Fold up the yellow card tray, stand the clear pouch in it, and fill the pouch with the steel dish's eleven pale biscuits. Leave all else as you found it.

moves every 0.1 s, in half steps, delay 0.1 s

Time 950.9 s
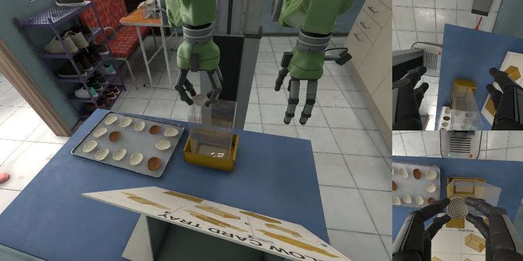C547 R500579353499600500598501479027t519479647i518522647m482523647r482478647e479544423 L557585353500600500490500401120t519568646i518432647m482432647r482568646e568547426

R530588498499506498500
R508606503
R499606503
R497596504
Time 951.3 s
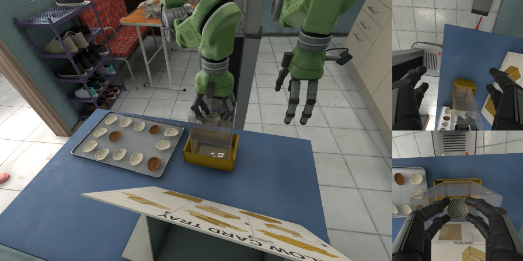C547 R506597352499600501597501474027t519479647i518522647m482523647r482478647e482556421 L557585353500600500490500401120t519568646i518432647m482432647r482568646e568547426

R499578503
R499544503
hold
R499502503
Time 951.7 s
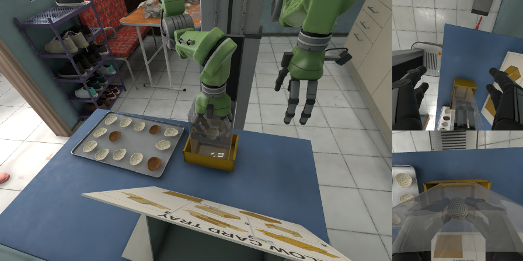C547 R506611352500600501597501474027t519479647i518522647m482523647r482478647e481562423 L557585353500600500490500401120t519568646i518432647m482432647r482568646e568547426

hold
Ri500497499m500497499
Rt500501500i500499500m500499500r500501500
Rt500499500i500501500m500501500r500499500
Rt500498500i500502500m500501500r500498500
Rt500498500i500502500m500502500r500498500
